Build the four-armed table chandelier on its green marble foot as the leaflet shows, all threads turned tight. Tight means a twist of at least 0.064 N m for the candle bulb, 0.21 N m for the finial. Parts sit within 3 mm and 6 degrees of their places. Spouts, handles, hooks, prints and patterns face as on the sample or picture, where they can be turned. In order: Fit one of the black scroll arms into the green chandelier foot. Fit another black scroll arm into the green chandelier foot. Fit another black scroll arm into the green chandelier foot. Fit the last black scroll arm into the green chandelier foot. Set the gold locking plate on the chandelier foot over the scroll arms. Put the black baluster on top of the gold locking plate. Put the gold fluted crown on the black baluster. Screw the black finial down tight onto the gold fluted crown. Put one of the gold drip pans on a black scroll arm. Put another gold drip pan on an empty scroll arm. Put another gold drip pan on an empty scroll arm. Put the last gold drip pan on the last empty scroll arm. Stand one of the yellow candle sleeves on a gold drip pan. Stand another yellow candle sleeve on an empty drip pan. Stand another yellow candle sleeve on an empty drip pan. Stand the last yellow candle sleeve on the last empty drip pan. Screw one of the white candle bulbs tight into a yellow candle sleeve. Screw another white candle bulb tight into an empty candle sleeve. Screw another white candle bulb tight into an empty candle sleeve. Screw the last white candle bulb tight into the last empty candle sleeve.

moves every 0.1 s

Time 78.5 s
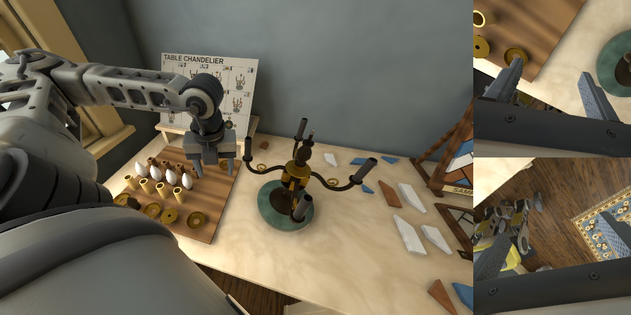C544 R612521214500600500581500442110e599500152 L485585319500600505599499511069e415526322 E536544

L461529493489485499500
L460529490489485498500
L458529487489486498500
L458528485490486497500e465513447
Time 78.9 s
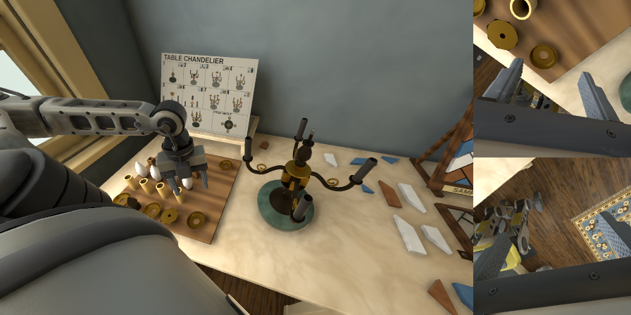C544 R612521214500600500581500442110e599500152 L469597314503599490595500530069e397534304 E536544

L459528484491487497500e469513444
L461530483492488497500e476507447
L465530484493490497500e484502455
L476525488496494498500
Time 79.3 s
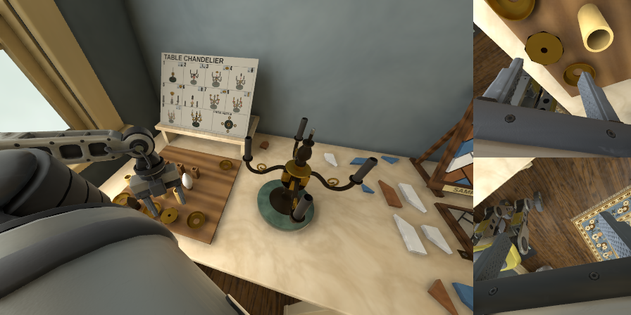C544 R612521214500600500581500442110e599500152 L451611306513597478588500548069e387537281 E536544

L487518494498497499500
L494510498
hold
hold
hold
